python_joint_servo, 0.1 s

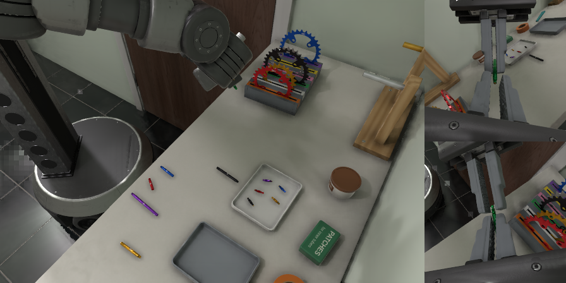R joints 94 53 -122 78 -30 45 -167, 582 -332 140, 7 72 -69, 85 31 42, 5. L joints 70 -13 -121 60 22 -12 -132, 573 -300 134, 41 -89 -18, -74 -22 -63, 13. Torso joints 759. Camera 527 -906 594, 3 63 -78, 100 -8 -3
right.servo_j([1.648, 0.921, -2.122, 1.365, -0.518, 0.785, -2.916])
right.gripper.move(0.005)
left.servo_j([1.227, -0.229, -2.106, 1.045, 0.388, -0.214, -2.311])
left.gripper.move(0.013)
torso.move(0.759)

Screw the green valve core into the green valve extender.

right.servo_j([1.649, 0.922, -2.122, 1.367, -0.519, 0.783, -2.915])
right.gripper.move(0.000)
left.servo_j([1.152, -0.193, -1.930, 1.060, 0.288, -0.174, -2.036])
